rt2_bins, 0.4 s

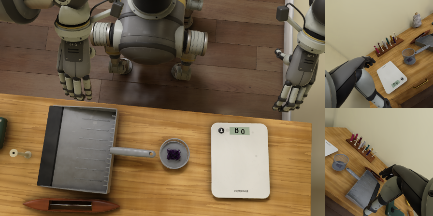R 523 -70 331, 0 0 -100, 100 0 0, 81, tips 13 -10 103, 18 89 104, 3 90 105, -11 90 102, -24 88 86. L 487 338 291, 2 -21 -98, -100 -2 -1, 81, tips 12 27 93, 18 -104 94, 3 -105 95, -11 -105 93, -24 -100 76. Camera 714 98 1022, -19 -1 -98, -9 100 1

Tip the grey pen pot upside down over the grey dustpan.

0 128 128 128 128 128 128 0 128 128 128 128 128 128 128 128 128 128 128 128 128 128 128 173 85 86 54 124 137 0 129 114 135 128 136 131 128 134 131 128 128 128 128 128 128
